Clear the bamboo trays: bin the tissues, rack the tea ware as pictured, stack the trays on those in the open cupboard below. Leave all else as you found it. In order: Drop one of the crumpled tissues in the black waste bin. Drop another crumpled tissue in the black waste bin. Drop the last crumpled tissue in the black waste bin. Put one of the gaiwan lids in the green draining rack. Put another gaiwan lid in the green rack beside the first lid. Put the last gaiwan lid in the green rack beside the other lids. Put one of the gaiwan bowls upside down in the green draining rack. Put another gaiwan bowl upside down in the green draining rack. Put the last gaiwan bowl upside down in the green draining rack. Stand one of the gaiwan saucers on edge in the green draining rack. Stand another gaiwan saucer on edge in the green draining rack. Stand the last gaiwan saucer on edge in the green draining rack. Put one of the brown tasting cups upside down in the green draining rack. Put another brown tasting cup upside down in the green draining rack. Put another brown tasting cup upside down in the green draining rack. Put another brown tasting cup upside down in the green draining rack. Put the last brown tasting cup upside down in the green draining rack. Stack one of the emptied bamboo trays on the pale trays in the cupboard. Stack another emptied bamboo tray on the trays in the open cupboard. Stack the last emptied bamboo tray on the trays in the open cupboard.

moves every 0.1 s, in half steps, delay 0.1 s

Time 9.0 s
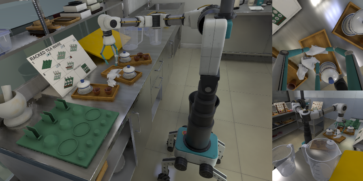C536 R445634527500600500600500505069t500459700i535520700m464520700e529575560

R506568489
R503556493
R503544495t500503500i498499500m503499500
R502526498t500509500i493496500m508496500
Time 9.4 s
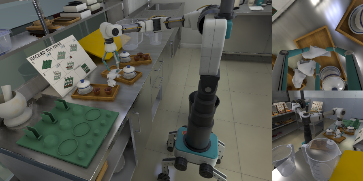C536 R445645525500600500600500505069t500459700i535520700m464520700e530581560

R502514498t500512500i490494500m511494500
Rt500513500i489494500m511494500
R502502498t500513500i489494500m511493500
Rt500513500i489494500m511493500
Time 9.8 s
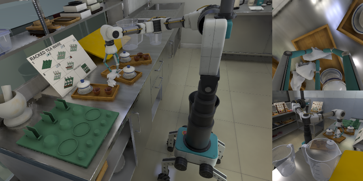C536 R445648525500600500600500505043t500473700i524514700m476514700e531583559

R502502498t500513500i489494500m511493500
Rt500512500i489494500m511494500
Rt500506500i495497500m506497500
R502500498t500506500i495497500m506497500
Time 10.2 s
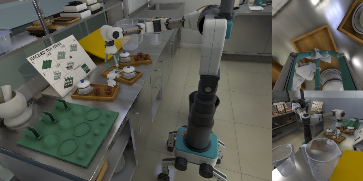C536 R445649525500600500600500505011t500489700i511507700m490506700e531583559

Rt500506500i495497500m505497500
Rm505497500
Rt500506500i495497500m506497500
Rt500508499i495497500m507496499
Ri494496499m508495498
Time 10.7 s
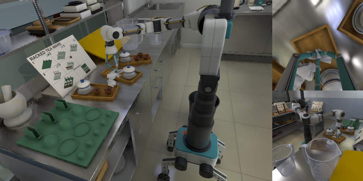C536 R445649525500600500600500505002t500494701i507504700m493504701e531583559

Rt500504498i493495499m504497498
Rt500507497i494496497m507495497
Rt500512495i489493494m513492494
Rt500516494i484490492m518489492
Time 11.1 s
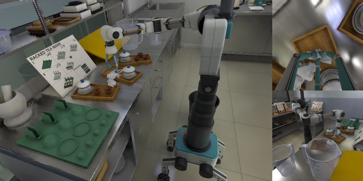C536 R445649525500600500600500505002t500494701i506504702m493505702e531583559

Rt500518493i482489492m519488491
R500494498i482489492
R502478498
R502458498
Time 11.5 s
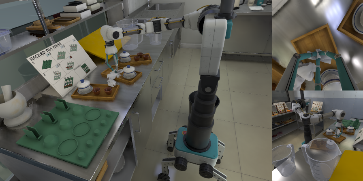C536 R445649525500600500600500505001t500495701i506504701m494505701e531583559

R501436496
R501424496
R499430496
R502446498
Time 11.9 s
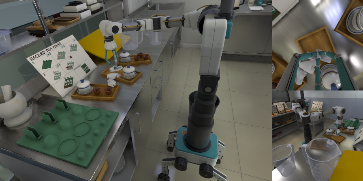C536 R445639525500600500600500505001t500495701i506504701m494505701e530580560

R502470498
hold
R502494498
hold
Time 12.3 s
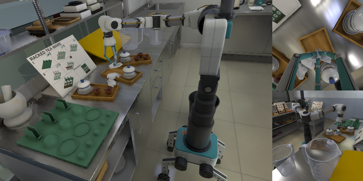C536 R445634525500600500600500505001t500495701i506504701m494505701e529577560

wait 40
R510476500498502500500e505486509
R524456509494506501500
R563444527486514500500
R602450545476524500500
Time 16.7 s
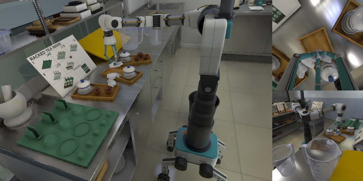C536 R446632525500600499600500504001t500495701i506504701m494505701e530575561

R635460560467530499500
R650468568464534500500
R658476567465534497500
R660486565467534495500e688494580
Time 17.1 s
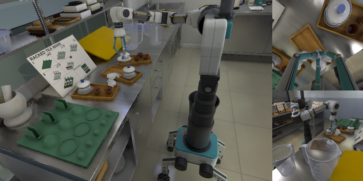C536 R465624533498599484599500489001t500495701i506504701m494505701e550576577

R661494560469534495500
R661504558471536494500
R660512556473536494500
R660522556476536491500
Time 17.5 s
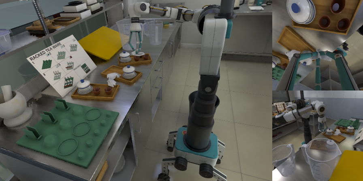C536 R491623543494594467595495469001t500495701i506504701m494505701e583574589

R658530555480534491500
R658538553482534489500
R655544549484534488500
R653552547486532488500
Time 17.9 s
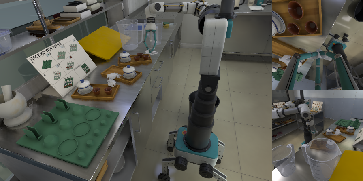C536 R517628552490590457586486452001t500495701i506505701m494505701e616565589

R649560546490532487500e632418447
R646566544492532487500e607428447
R644572543494532485500
R644576541496530484500m519487491
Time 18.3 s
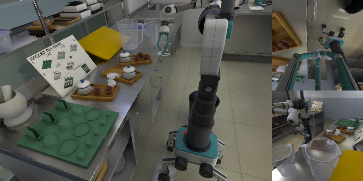C536 R542638560487587453574477437001t500495701i506505701m494505701e640551581

R641584537498530484500
R637588536500528484500
R635592534501528482500
R633594534503526481500
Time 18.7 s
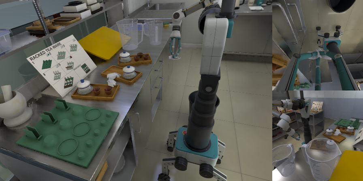C536 R566651567486587452560469426001t500495701i506504701m494505701e651542574

R630598533505526479500
R626600531505526479500
R624604530507526479500
R622608528507524479500
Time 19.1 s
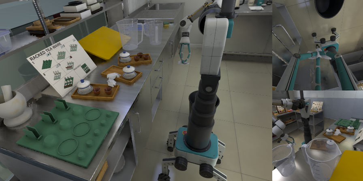C536 R588668573489589455544464418001t500495701i506504701m494505701e652538572

R619610526509524478500
R615612525509522478500
R613614523511522476500
R613616523511522476500
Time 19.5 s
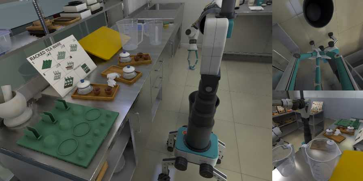C536 R608687579493591460527463411001t500495701i506504701m494505701e649541575

R611618522512522476500
R609620522512520476500
R606622520512518476500
R602622521512518474500
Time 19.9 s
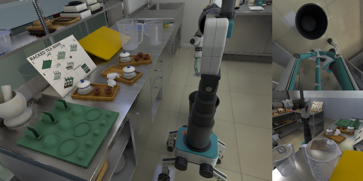C536 R627707583501594465511465407001t500495701i506504701m494505701e642552580

R594612518512518476500
R581598516511516478500
R562572511510512484500
R542550508506508489500t500516494i483489492m518488492
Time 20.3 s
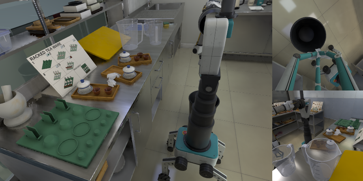C536 R644727587510595469497470405001t500495701i506504701m494505701e632568585

R523528503t500501497i495497496m505495496
R508514499t500474500i520511499m480510499
Rt500456499i536521499m464519499
R497500496t500458500i537522500m463521500
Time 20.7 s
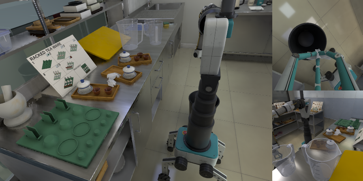C536 R650734588514595471492472404006t500490700i508504699m492505700e627576585

Ri522513499
Rt500494499
hold
hold
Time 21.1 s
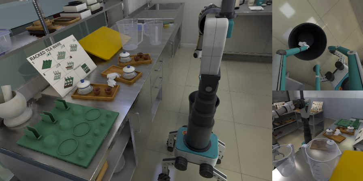C536 R650735588514595471492472404090t500448700i544526699m456525700e627577585

hold
hold
R498494498
hold
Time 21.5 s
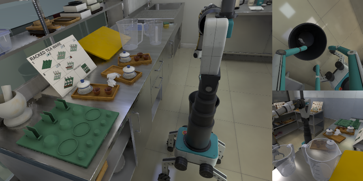C536 R650735588514595471492472404090t500448699i545526699m456526700e627577585

hold
R497494496
hold
hold
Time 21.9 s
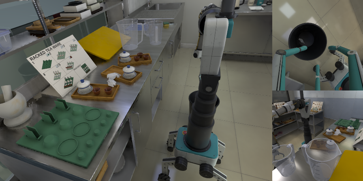C536 R649735588514595471492472404090t500448699i545526699m456526700e627576585

hold
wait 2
R483480493498498502500t500505500i495497500m504498500
R466460487495496507500i491495500
R438432479492492511500t500505500i496497500m504498500
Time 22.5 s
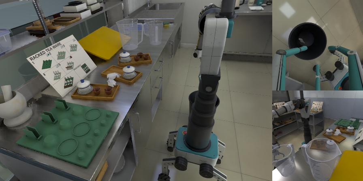C536 R648734588513595471493472404085t500451699i542525699m457525700e628576585

R421410472486490516500t500505500i496497500m504497500
R404394466485488521500t500505500m504497500
R395386463483486523500t500501500i499500500m501500500
R389384462481486523500t500505499i493496499m506497499e551432476
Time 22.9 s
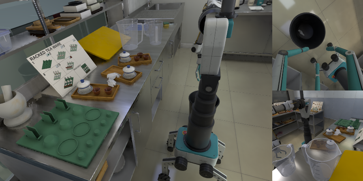C536 R634719583506594465501465406073t500457699i537521699m462522700e634564584

R387384461481486523500t500501500i499499500m502499500
R385386461483486521500t500504500i496497500m505497500
R384388459483484521500t500499501i503502501m499500501
R382390457485484521500
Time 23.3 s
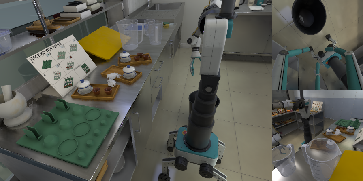C536 R615700577498590457514457411066t500460699i534519699m466520699e643551580

R382392457485484521500m498501500
R380394456487484520500
R378396456489484520500
R375400452491484518500
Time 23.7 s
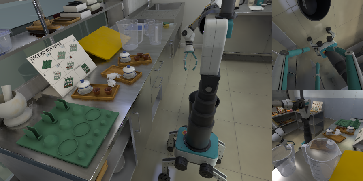C536 R595682570493586450527453416070t500459700i536521700m464520700e647546576

R373402453493484517500
R371404451492482515500
R371408449494480515500
R369410447496480515500
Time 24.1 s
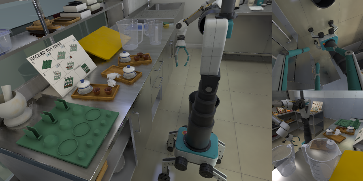C536 R573666562490583445540453421070t500459700i536521700m464521700e648546576

R366414446498480514500
R364416446500482514500
R364420442502480514500
R362424442504480512500
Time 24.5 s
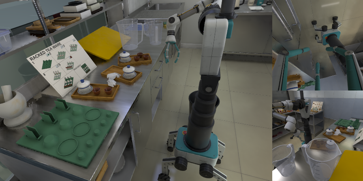C536 R551652553490582444552456427070t500459700i536521700m464521700e641551580

R359426439506480511500
R357430437508480511500
R356434435512480510500
R354440433514480510500e356558526
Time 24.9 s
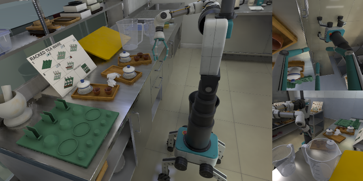C536 R527640544492584446563463432070t500459700i536521700m464521700e626562587

R354444431517480507500
R352450430519480507500
R351454428523478505500
R351460426525478504500
